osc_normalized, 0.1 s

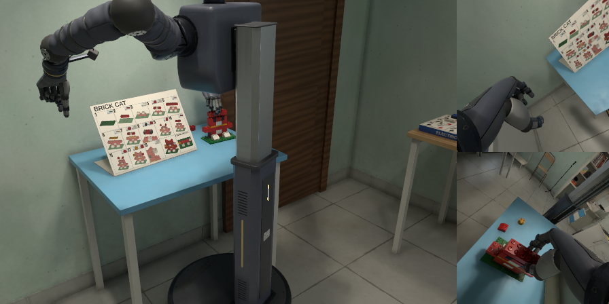R 355 -398 138, 0 0 -100, -92 38 0, 25, tips 15 27 124, 25 67 125, 6 67 125, -10 43 56, -22 42 51. L 291 449 373, 0 0 -100, -94 34 0, 31, tips 15 -15 124, 15 -78 125, 6 -43 74, -10 -40 66, -21 -40 59. Base. Camera -778 1125 722, 52 -76 -39, -82 -57 -1

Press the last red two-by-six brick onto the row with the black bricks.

[-0.003, -0.001, -0.011, 0.000, 0.000, 0.000, 0.78, 0.000, 0.000, 0.000, 0.000, 0.000, 0.000, 0.000, 0.000, 0.000, 0.000, 0.000, 0.000, 0.000, 0.000, 0.000, 0.000, 0.000, 0.000, 0.000, 0.000, 0.000, 0.36, 0.000, 0.000, 0.000, 0.000, 0.000, 0.000, 0.000, 0.000, 0.000, 0.000, 0.000, 0.000, 0.000, 0.000, 0.000, 0.000, 0.000, 0.000]
